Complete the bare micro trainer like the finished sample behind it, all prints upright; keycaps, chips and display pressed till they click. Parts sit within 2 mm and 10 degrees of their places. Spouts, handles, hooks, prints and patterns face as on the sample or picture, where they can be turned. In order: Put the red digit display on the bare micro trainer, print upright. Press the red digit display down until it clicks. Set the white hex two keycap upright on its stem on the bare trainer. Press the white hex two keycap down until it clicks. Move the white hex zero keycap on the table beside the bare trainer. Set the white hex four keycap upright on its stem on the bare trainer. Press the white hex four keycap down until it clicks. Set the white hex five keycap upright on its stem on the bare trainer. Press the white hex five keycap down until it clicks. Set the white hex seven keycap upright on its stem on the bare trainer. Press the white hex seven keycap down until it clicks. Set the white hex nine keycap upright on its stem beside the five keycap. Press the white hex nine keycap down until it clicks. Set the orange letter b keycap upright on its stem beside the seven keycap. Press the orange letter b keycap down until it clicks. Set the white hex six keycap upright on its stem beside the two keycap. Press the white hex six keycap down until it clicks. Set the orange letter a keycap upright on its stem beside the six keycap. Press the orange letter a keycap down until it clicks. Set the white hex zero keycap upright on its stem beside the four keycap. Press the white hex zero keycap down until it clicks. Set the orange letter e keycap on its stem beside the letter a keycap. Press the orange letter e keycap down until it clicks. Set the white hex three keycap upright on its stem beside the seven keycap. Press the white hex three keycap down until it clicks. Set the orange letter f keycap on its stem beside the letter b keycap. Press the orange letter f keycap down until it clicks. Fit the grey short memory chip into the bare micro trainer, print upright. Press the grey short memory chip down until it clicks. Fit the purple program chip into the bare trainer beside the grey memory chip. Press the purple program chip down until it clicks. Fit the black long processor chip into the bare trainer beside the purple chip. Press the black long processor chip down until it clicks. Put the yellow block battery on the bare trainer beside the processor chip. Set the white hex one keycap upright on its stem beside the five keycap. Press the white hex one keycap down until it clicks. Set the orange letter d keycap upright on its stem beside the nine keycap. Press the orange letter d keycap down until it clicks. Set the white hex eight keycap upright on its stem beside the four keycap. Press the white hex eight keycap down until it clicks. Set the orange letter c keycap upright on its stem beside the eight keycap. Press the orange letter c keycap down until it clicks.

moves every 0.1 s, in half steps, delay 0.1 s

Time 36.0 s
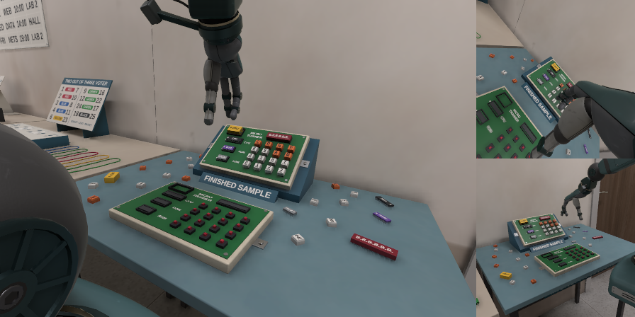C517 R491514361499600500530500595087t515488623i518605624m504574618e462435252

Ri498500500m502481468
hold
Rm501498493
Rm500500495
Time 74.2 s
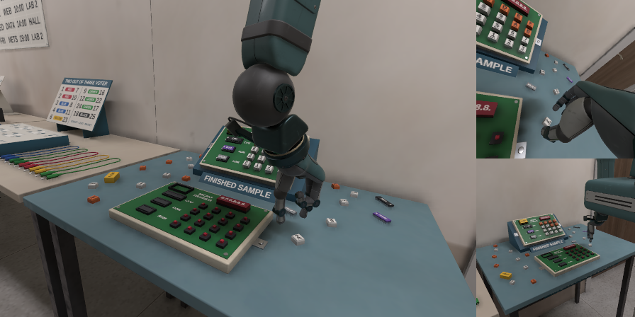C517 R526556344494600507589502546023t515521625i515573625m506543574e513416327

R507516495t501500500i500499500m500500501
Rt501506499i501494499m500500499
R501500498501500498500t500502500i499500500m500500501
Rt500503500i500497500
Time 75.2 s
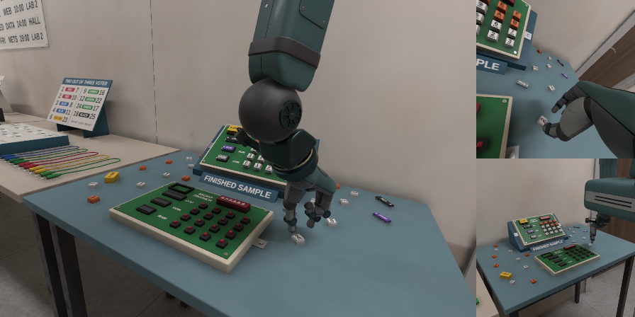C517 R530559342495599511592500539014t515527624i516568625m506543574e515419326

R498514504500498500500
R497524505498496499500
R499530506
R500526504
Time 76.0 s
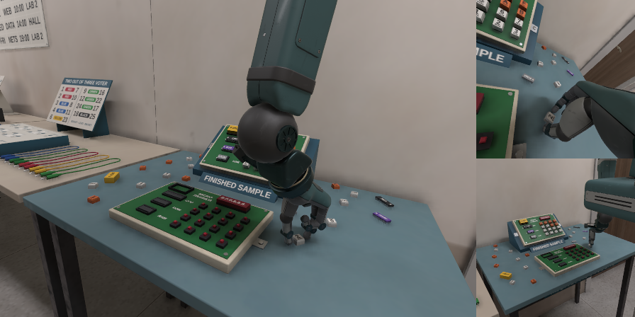C517 R530566343495599510591500541015t515526624i516568625m506543574e515426327

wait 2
Rt500504500i499496500
R500498500502502501500
Rt500504500i500496500
R500500500502502501500t500504500i500495500
R501502498505508503500
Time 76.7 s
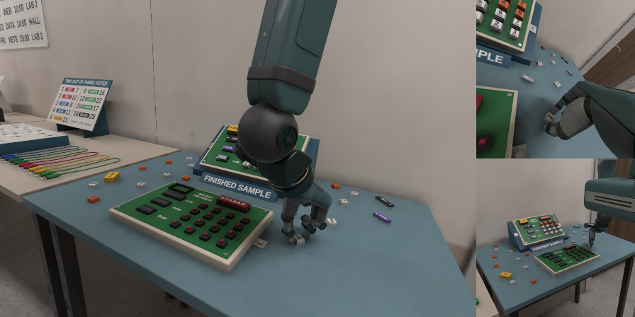C517 R530566343495599511592500540010t515529624i515565625m506543574e515426327

R501502498512518503500t500503500i500495500
R500500496523532507500t500499500i500499500
R499502493536546508500t501500500
R497504492543550507500m500500499
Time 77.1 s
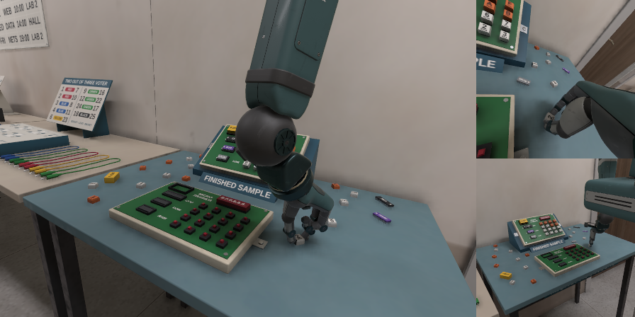C517 R530566343494598520596500528006t515531624i515561626m506543574e516428327

R496504489544548506500t500502500i500498500
R495504491537536502500
R498504495525522499500m500500499
R501502498512510499500
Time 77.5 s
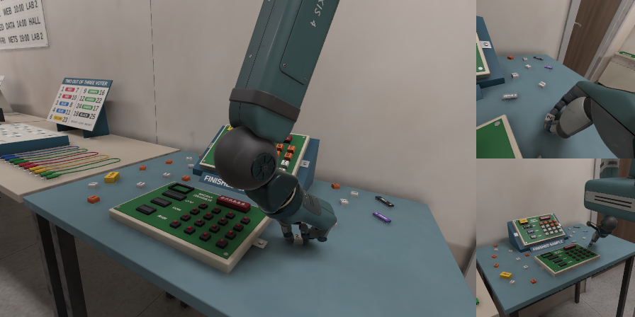C517 R529566342501588548600501496006t515531624i515561626m506543573e518436325

hold
R500500500i500498499
hold
hold
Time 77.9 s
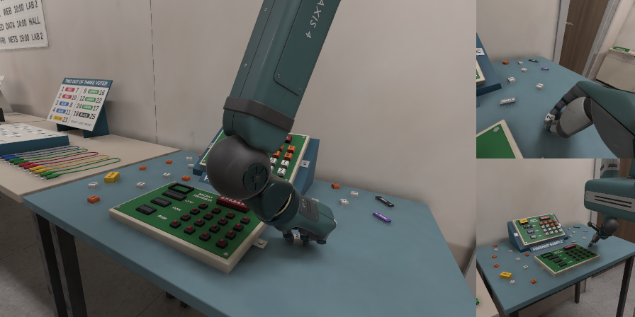C517 R529566342504585553600500492006t515531625i515560626m506543572e518438325

R502500501494494499500t500501500i500500501
R501498503485486499500t500499500i500502500
R502496505473474500500t500497500i500504500
R503496508463462498500t500494500i499505500
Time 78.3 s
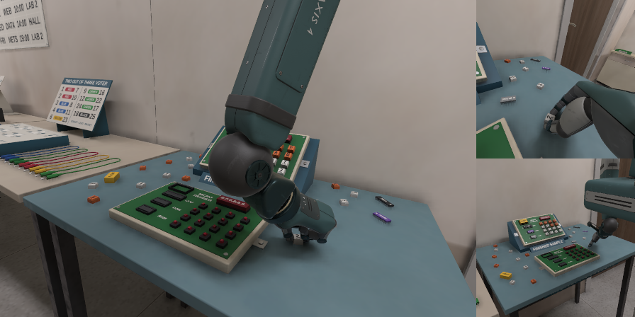C517 R529566342503586550600500495006t515531625i515561626m506543572e518436325

R502496510452446493500t500492500i499510500m500500501
R501496512444430487500t500495500i500507500
R498496513442418477500
R494498513444410469500i500501500m500500501
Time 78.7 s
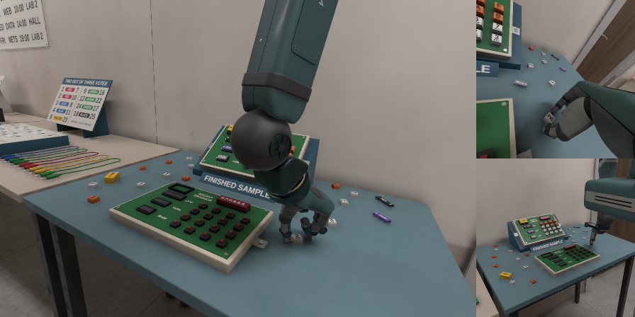C517 R530566343495598518595499532018t515524625i515569626m507543573e516428327

R490500511448408460500
R488502507453410451500
R487504505461416442500
R486506502470428437500
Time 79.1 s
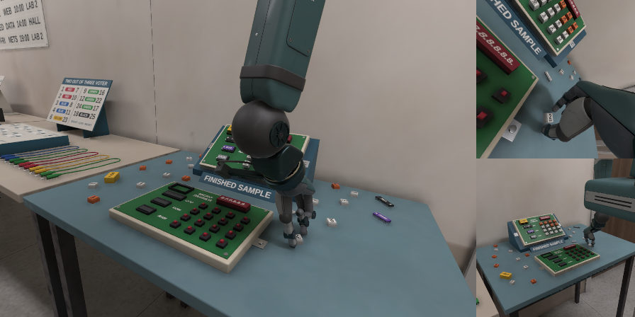C517 R529566344522596485557499582019t515523625i515570626m507543574e513426331

R487506500478444440500
R489506499485458448500
R492504498492474461500
R494504499497484474500
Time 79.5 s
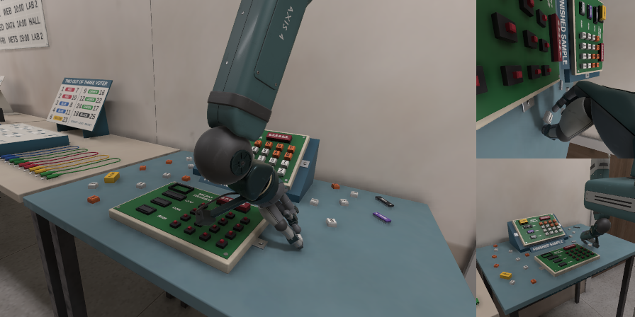C517 R528566344564576488518500598019t515523625i515570626m507543574e511438336

R498502499498492486500
hold
R500500500
hold
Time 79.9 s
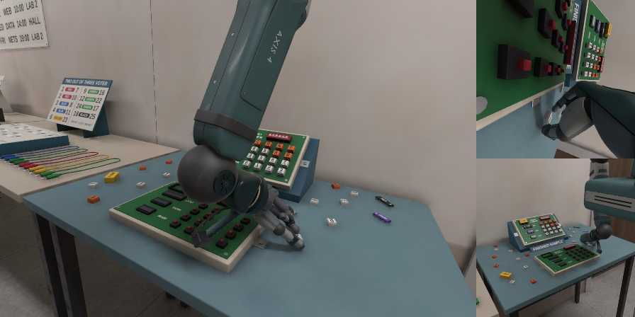C517 R528566344574567492510500600019t515523625i515570626m507543574e510444336

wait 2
Rt500506500i500493500
R497500501
Rt500506500i500493500
Rt500505500i501492500
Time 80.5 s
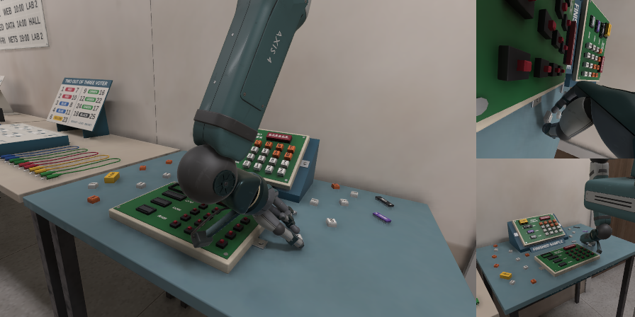C517 R528566344574567492510500599015t515526625i515567626m507543574e510444336

Rt500505500i501493500
Rt500505500i501492500
Rt500502499i500496499
R500500500501502503500t500501499m500500499
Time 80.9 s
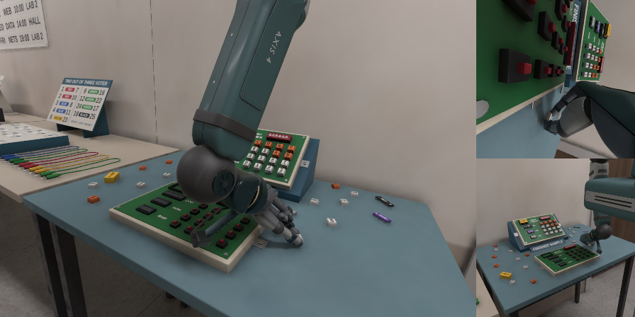C517 R528566344574567493510500600005t515531625i516560627m507543574e510444336

R502500501502506510500
R504498500503512521500
R508494502508526539500
R510494503513542555500
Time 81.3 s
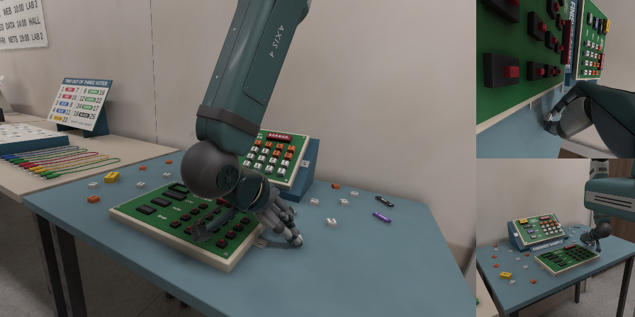C517 R528566344569572490514500599006t515530625i516558626m507544573e510441336

R513494502523560564500
R514494498531574566500
R512496497533576556500
R509498495533568542500
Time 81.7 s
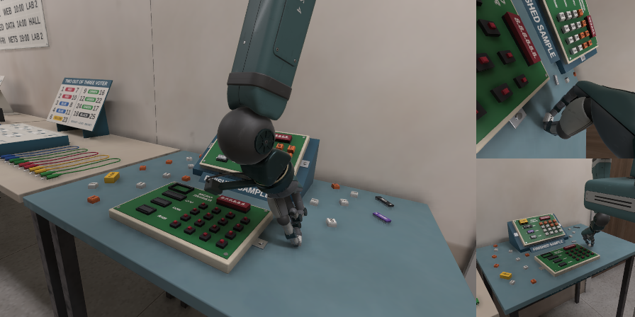C517 R528566344528595485551499586006t515530625i516558626m507544573e512428333

R506500496525552527500
R504502497516534517500
R503502499510516507500
R501500498504506502500
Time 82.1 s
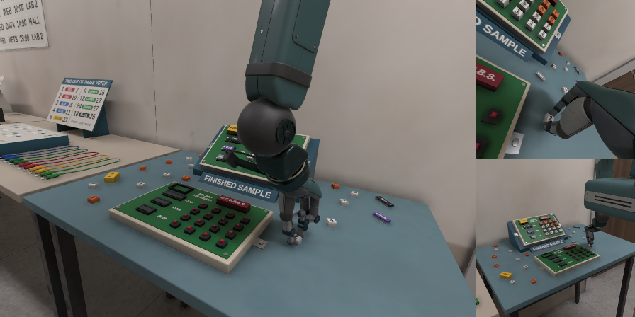C517 R529566344502600496580501561006t515530625i516558626m507544573e514425329

hold
hold
hold
hold
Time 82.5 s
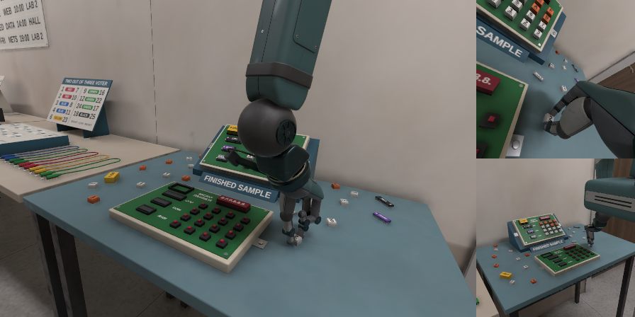C517 R529566344501600498581500558006t515530625i516558626m507544573e514425329

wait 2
R499498502
hold
R500496500
R498492499
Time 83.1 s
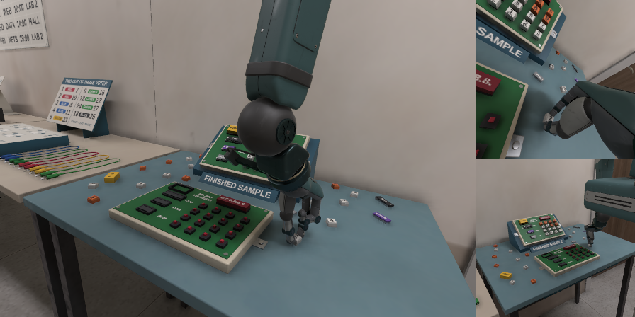C517 R529565344501600498581500559006t515530625i516558626m507544573e514425329

R490470497500498500500
R475448497500496500500
R443438490498488499500
R406444484497480496500
